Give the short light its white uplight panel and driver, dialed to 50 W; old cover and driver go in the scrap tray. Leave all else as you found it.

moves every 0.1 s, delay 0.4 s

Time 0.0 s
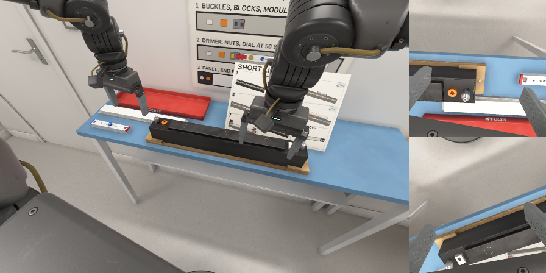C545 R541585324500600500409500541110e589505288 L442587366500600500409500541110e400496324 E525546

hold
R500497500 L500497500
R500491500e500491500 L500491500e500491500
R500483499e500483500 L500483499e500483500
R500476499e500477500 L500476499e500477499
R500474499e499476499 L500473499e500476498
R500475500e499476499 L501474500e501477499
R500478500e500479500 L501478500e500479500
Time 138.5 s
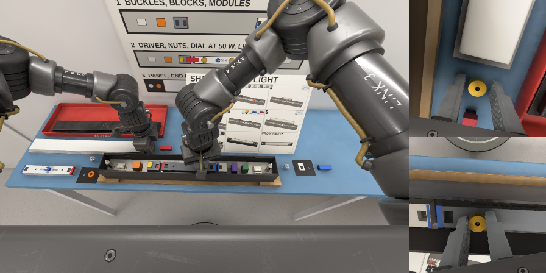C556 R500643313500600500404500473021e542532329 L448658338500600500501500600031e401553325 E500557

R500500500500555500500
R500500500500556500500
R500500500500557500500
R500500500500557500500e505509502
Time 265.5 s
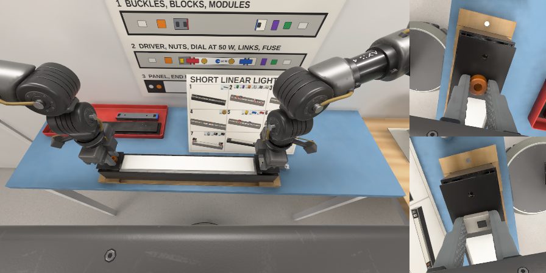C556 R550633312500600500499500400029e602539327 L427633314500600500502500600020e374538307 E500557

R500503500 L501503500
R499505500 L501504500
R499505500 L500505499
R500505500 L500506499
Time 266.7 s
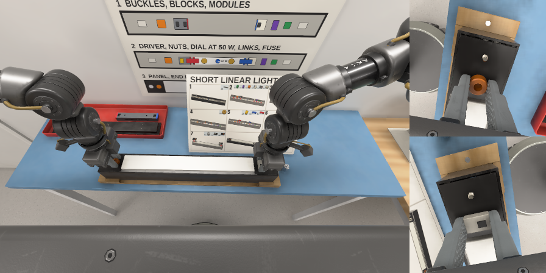C557 R550638312500600500499500400029e602543327 L428638314500600500502500600020e374541307 E500557

hold
hold
hold
hold
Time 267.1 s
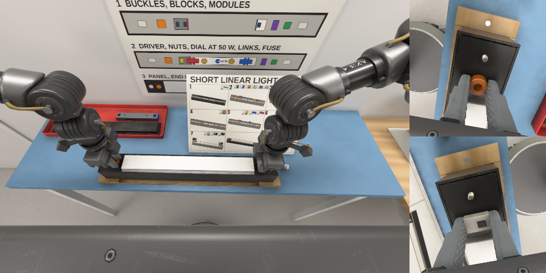C556 R550638312500600500499500400034e602543327 L428638314500600500502500600023e374542308 E500557

R500493499 L500493500
R501485500 L499484500
R504475501 L495474501
R509471501500500500497 L488470503500500500505
R524476503 L474477508
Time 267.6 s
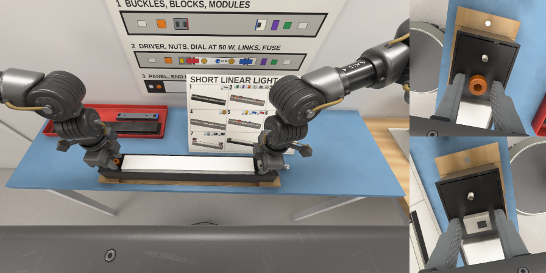C556 R550638312500600500499500400041e602543327 L428638314500600500502500600032e374542308 E500557

R537487507 L460489513e471494467
R545495509500500500507e550495470 L452497515e471499465
R546502509e547501469 L452501515
R542513508e538512473 L456511514
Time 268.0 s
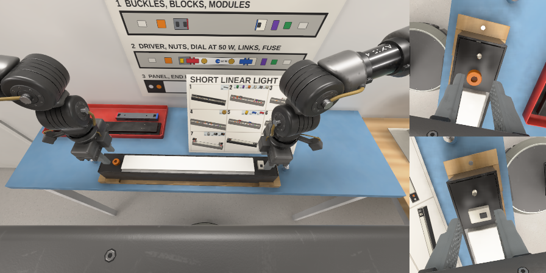C556 R552628313500600500499500400041e605536325 L424627315500600500502500600036e371535304 E500557

R535524506e529519479 L462521512
R522531504 L474530509
R510531502 L487534505
R503525501 L496528502
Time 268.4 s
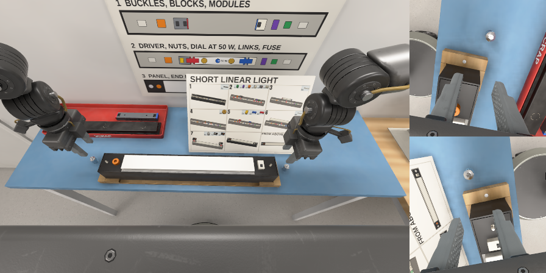C556 R571627316500600500499500400038e624533314 L405626321500600500502500600037e360534290 E500557

R501517500 L499519500
R500508499 L500508500
hold
hold
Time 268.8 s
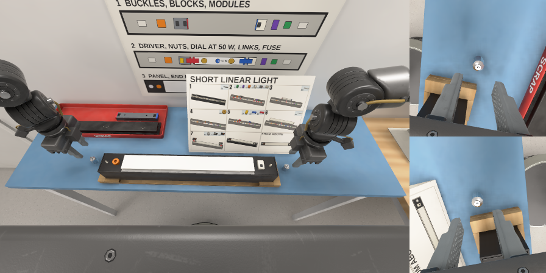C557 R579639317500600500499500400038e632542308 L395638324500600499502501600037e357540286 E500557

L500500500
hold
R500503501 L500503500
R500508500 L500509499
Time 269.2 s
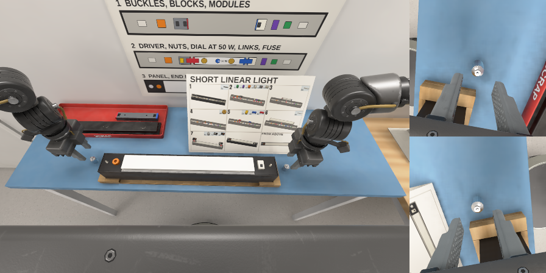C556 R579642318500600500499500400038e632545309 L395642324500600500502500600037e357543287 E500557

R500515500 L501516499
R500522500 L501522500
R500523500 L500523501
R500520500 L500520500
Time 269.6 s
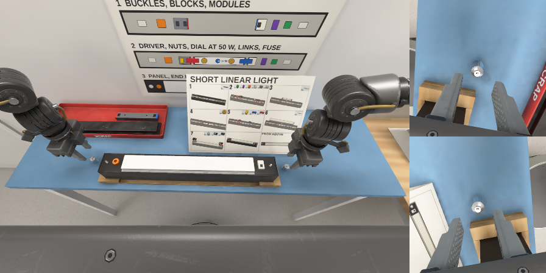C556 R579643318500600500499500400038e632546309 L395643324500600500502500600037e357543287 E500557

R500515500 L500515499
R500511499 L500511499
R500507499 L500507500
hold
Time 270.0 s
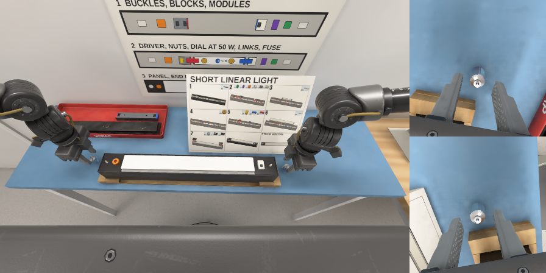C557 R579651318500600500499500400038e631552309 L395652324500600500502500600037e358548289 E500557

hold
R501500501500501500472 L500500500500499500473
Re499497501
R500499500500500500500
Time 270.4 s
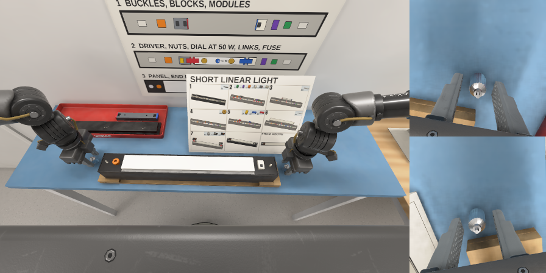C556 R579656318500600500499500400038e631555310 L395656324500600500502500600037e359551290 E500557

hold
hold
R500500500
hold
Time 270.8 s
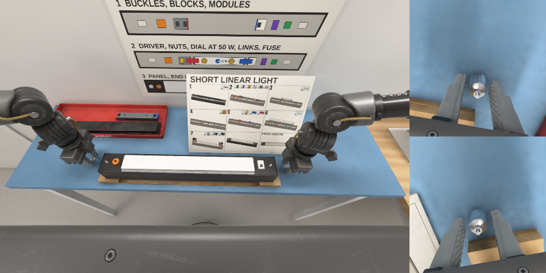C556 R579656318500600500498500400026e631555310 L395656324500600500501500600023e359551290 E500557

hold
R500492500 L500491500
R500483500 L500482500e497488497
R499475499 L501473499e496484496
R498471498 L503469497
R494468498 L509467496
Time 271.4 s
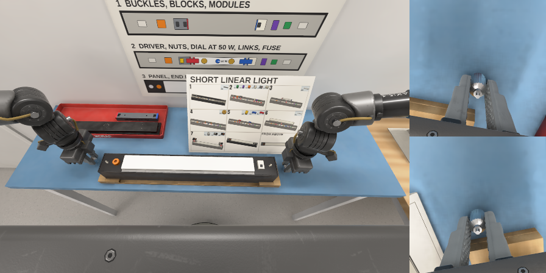C556 R579656318500600500498500400019e630555310 L395656324500600500501500600019e359551290 E500557

R490468497 L514468494
R485468496 L520470492
R481469495 L524472490e507483508
R475475493e478478515 L528477488e508484512
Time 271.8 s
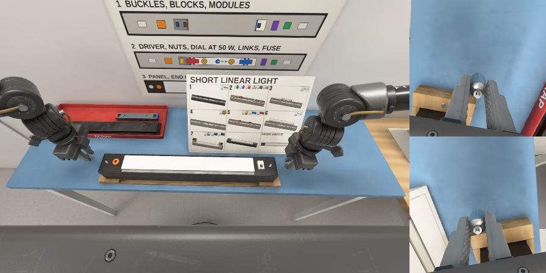C556 R578647318500600500498500400019e631549309 L396646324500600500501500600019e358546288 E500557

R471483492e471483519 L531483487e512488516
R469492492e468491521 L532491486e514493519
R470499492 L530498487e515496520
R480505494 L521505491
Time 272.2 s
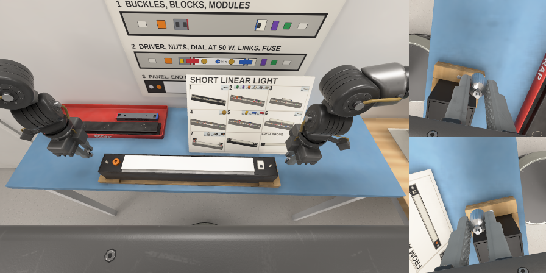C556 R573633316500600500498500400019e628540312 L404633321500600500501500600019e359539289 E500557

R491508498 L510508496
L503505499
R500502499 L501502499
hold
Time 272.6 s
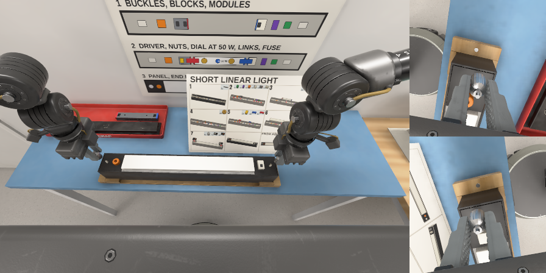C556 R560629313500600500498500400019e614535321 L417629315500600500501500600019e365535297 E500557

hold
hold
R500501500 L500501500
R500503500 L500503500
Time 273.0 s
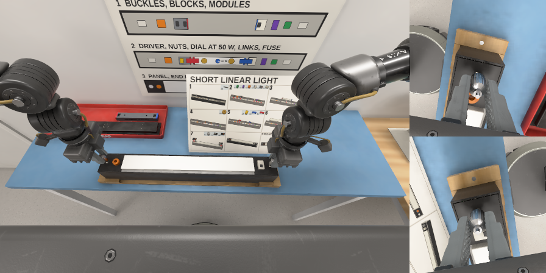C557 R558631312500600500498500400019e612537322 L419631314500600500501500600019e366537299 E500557

R500505500 L500504500
R500505500 L500505500
R500505500 L500505500
R500504500 L500505500
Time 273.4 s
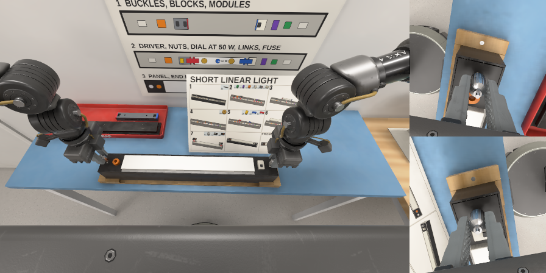C557 R558631312500600500498500400019e612537322 L419631314500600500501500600019e367537299 E500557

R500503500
hold
hold
R500501500500506500500 L500500500500522499500
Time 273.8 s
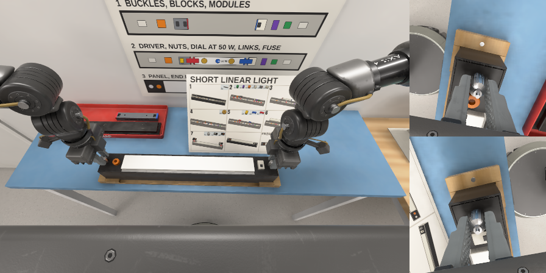C557 R558634312500600500498500400019e612539323 L419634314500600500501500600019e367538299 E500557

R500501500500511500500 L500500500500543499500
R500501500500514500500 L500500500500553500500e501498501
R500501500500514500500 L500500500500552500500
R500501500500515500500 L500500500500552500500
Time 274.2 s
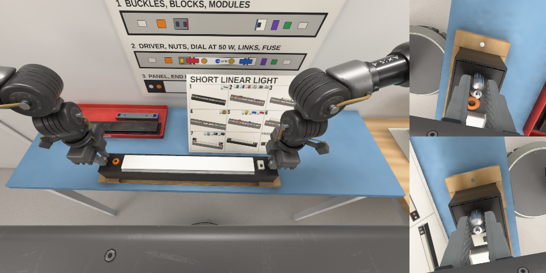C556 R558634312500600500497500400019e612540323 L419634314500600500504500600019e367539300 E500557

R500501500500515500500 L500500500500553500500
R500501500500514500500 L500500500500553500500e501498501
R500501500500514500500 L500500500500553500500
R500501500500514501500 L500500500500553500500
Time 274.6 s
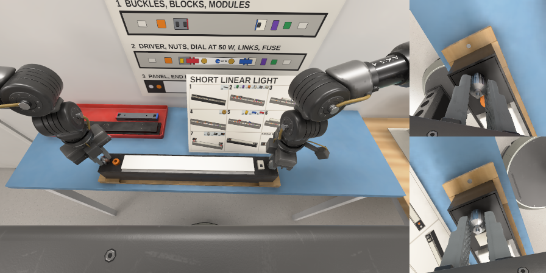C556 R558634312500600500478500402019e611540323 L419634314500600500571500570019e367539300 E500557

R500501500500514500500 L500500500500552500500
R500501500500514500500 L500500500500552500500e500500500
R500501500500514500500 L500500500500552500500
R500501500500515500500e499497500 L500500500500553500500e500497501
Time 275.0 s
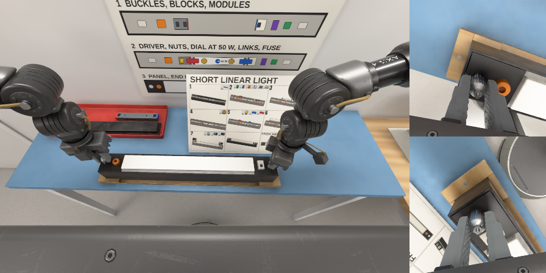C556 R558634312500600500459500409019e611540323 L419634314500600500600500500019e367539300 E500557

R500501500500515500500 L500500500500553500500
R500501500500514500500 L500500500500553500500
R500501500500514500500 L500500500500553500500
R500501500500515500500 L500500500500553500500e500498500
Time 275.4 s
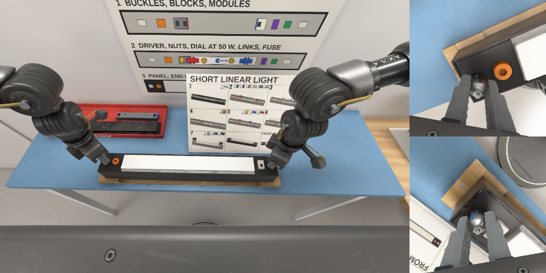C556 R558634312500600500441500419019e612539323 L419634314500600500573500431019e367539300 E500557

R500501500500514500500 L500500500500553500500
R500501500500514501500 L500500500500553500500
R500501500500514500500 L500500500500552500500
R500501500500514500500 L500500500500552500500e501500500
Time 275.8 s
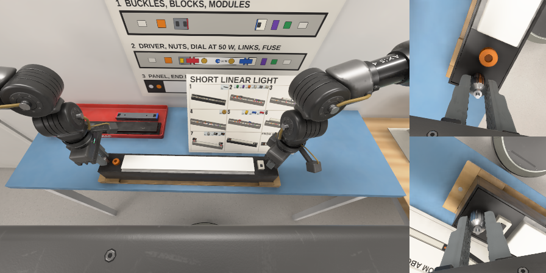C556 R558634312500600500426500433019e611539323 L419634314500600500504500400019e367539300 E500557

R500501500500513500500 L500500500500549500500
R500501500500509500500 L500500500500532500500
hold
hold
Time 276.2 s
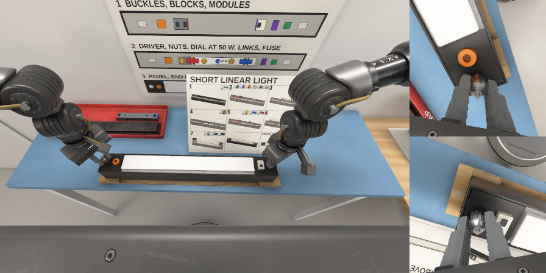C556 R558634312500600500414500449019e611539323 L419634314500600501434500425019e367539300 E500557

hold
R500500500
hold
hold
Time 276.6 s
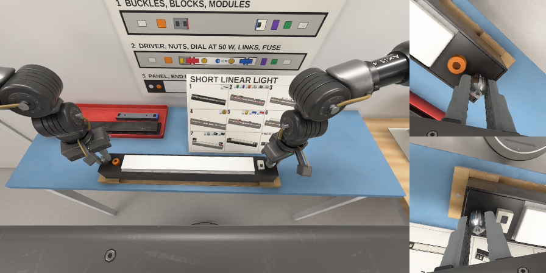C556 R558634312500600500409500459019e611539323 L419634314500600501411500455019e366539299 E500557

hold
R500500500500497500514 L500500500500498500515
R500501500500491500507 L500499500500492500507
R500501500500474500500 L500499500500476500500
R500500500500457500500 L500500500500460500500
R500499500500449500500 L500500500499452500500
R500500500500446500500e501499500 L500500500500449500500e501498501
R500500500500445500500 L500500500500449500500
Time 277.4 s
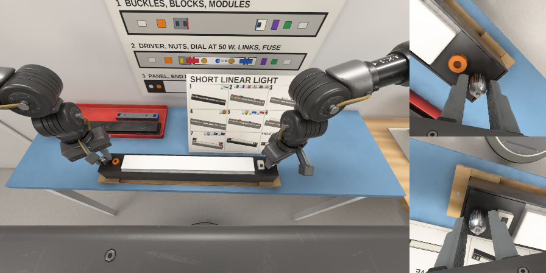C556 R558634312500600500414500450026e611539323 L419634314500600501415500447026e366539299 E500557

R500500500500445500500 L500500500500449500500
R500500500500446500500 L500500500500450500500
R500500500500446500500e500500500 L500500499500450500500e500498500
R500500500500447500500 L500500499500450500500
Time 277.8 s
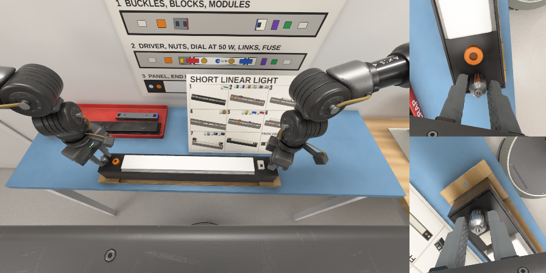C556 R558634312500600500470500405026e612540323 L419634314500600500469500405026e367539299 E500557

R500500500500446500500 L500500500500450500500
R500500500500445500500e496491501 L500500500500450500500
R500500499500446500500 L500500500500450500500
R500499500501446500500e497493501 L500500500500449500500e501497501
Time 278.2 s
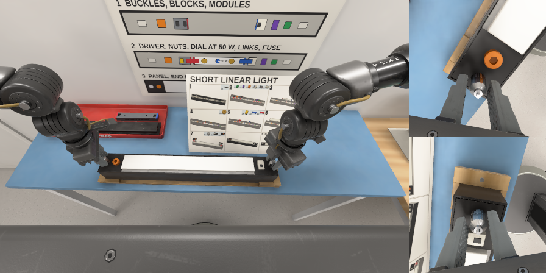C556 R558634312500600500547500411026e612540322 L419634314500600500540500408026e367539299 E500557

R500499500500446500500 L500500500500449500500
R501500500500446500500 L500499500500450500500
R501501500500445500500e501500500 L500500499500450500500
R500500500500446500500 L500500500500450500500
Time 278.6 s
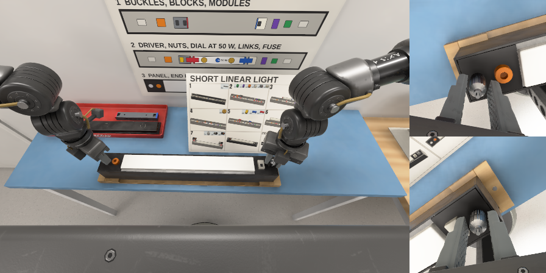C557 R558633312500600500596500471026e611538323 L419633314500600500591500459026e366539299 E500557

R499499500500446500500 L500500500500450500500
R500500499500447500500 L500500500500450500500e502500501
R500500500500446500500 L500500499500450500500
R500500500500446500500 L501500500499450500500
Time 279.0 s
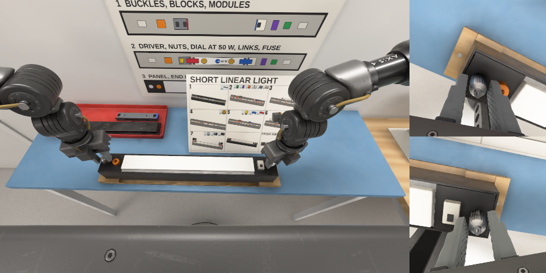C557 R558634312500600500588500548026e611539323 L419634314500600500595500530026e366540299 E500557

R500500500500446500500e502500499 L500500500499450500500e500499501
R500500500500446500500 L500500500500450500500
R500500500500446500500 L500499500500449500500
R500500499500446500500e501500499 L500499500500449500500e500497501
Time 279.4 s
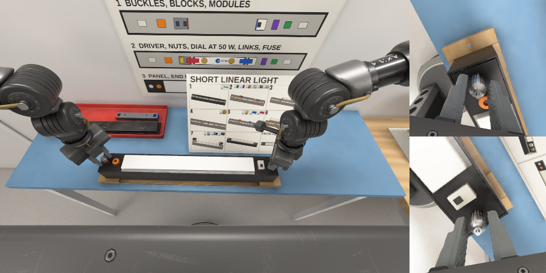C557 R558634312500600500529500596026e611539323 L419634314500600500551500586026e366539299 E500557

R501500500500446500500 L500500500500450500500
R500500500500446500500 L500500500500450500500
R500500500500450500484 L500500499500454500484
R500499500500470500500 L500500500500473500500
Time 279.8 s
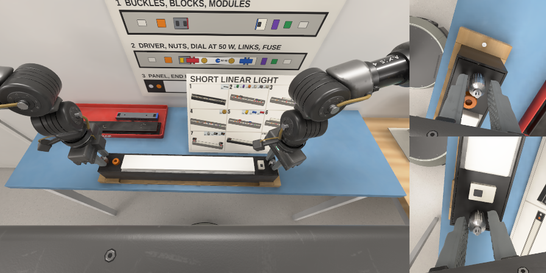C556 R558634312500600500453500588026e612540323 L419634314501600500480500598026e366539299 E500557

R500500500500496500500 L500500500500497500500
R500500500500524500500e497495501 L500500500500522500500
R500500500500543500500 L500500500500540500500
R500500500500552500500 L500500500500549500500e502498501
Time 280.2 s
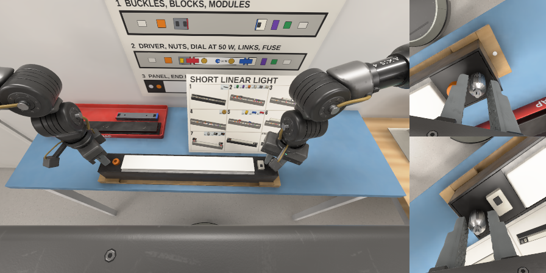C557 R558634312500600500406500534026e612541322 L419634314500600501423500564019e366540299 E500557

R500500500500554500500 L500500500500551500500
R500500500500555500500 L500500500500551500500
R500500500500554500500 L500500500500550500500
R500500500500554500500e499497500 L500500500500550500500e502498502
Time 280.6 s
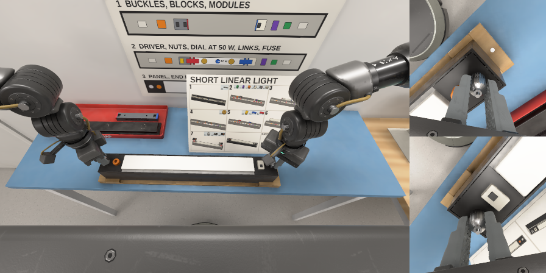C556 R558634312500600500426500568019e612540323 L419634314501600500451500587018e366540299 E500557

R500500500500554500500 L500500500500550500500
R500500500500554500500 L500500500500550500500
R500500500500554500500 L500500500500550500500
R500500500500554501500e500497500 L500500500500550500500e501499500
